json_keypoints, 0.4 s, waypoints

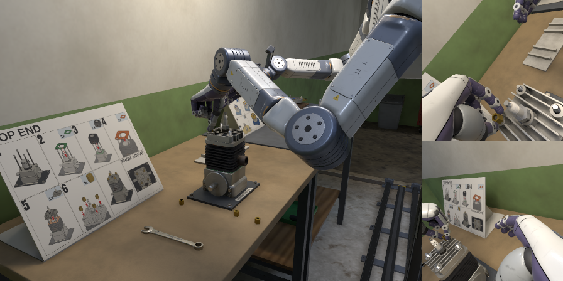R 490 -161 252, -7 82 -57, 100 9 0, 96, tips 15 -20 119, 21 114 120, 4 115 121, -13 115 117, -28 112 97. L 539 42 214, 5 -3 -100, -77 64 -6, 0, tips 6 -38 124, 25 -55 125, 7 -45 70, -10 -41 62, -21 -40 56. Base. Camera 269 975 469, 26 -92 -29, -96 -28 0
{"right": {"points": [499.2, -259.2, 319.9, 432.4, -166.3, 251.5, 547.9, -155.6, 251.7], "thumb": [14.7, -20.1, 118.6], "index": [21.2, 113.9, 119.8], "middle": [3.8, 114.5, 120.8], "ring": [-12.8, 114.8, 117.5], "little": [-28.0, 112.2, 96.6]}, "left": {"points": [534.0, 45.7, 334.2, 531.7, 48.0, 213.8, 547.1, 35.3, 214.9], "thumb": [5.9, -37.7, 124.1], "index": [25.5, -55.5, 125.2], "middle": [6.8, -44.8, 69.5], "ring": [-10.0, -41.4, 61.5], "little": [-21.2, -40.3, 56.0]}, "base": [0.0, 0.0, 0.000]}

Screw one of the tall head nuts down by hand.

{"right": {"points": [499.2, -259.2, 319.8, 432.4, -166.3, 251.5, 547.9, -155.5, 251.7], "thumb": [15.6, -20.5, 118.7], "index": [21.2, 114.0, 119.2], "middle": [3.8, 115.0, 121.1], "little": [-28.0, 112.5, 97.0]}, "left": {"points": [533.7, 45.2, 334.2, 528.5, 50.0, 213.6, 549.8, 32.3, 215.2], "thumb": [15.3, -30.6, 123.6], "index": [17.5, -63.2, 124.9], "middle": [6.7, -44.8, 68.7], "ring": [-10.0, -41.3, 61.6], "little": [-20.8, -40.4, 56.1]}, "base": [-0.1, -0.2, 0.000]}
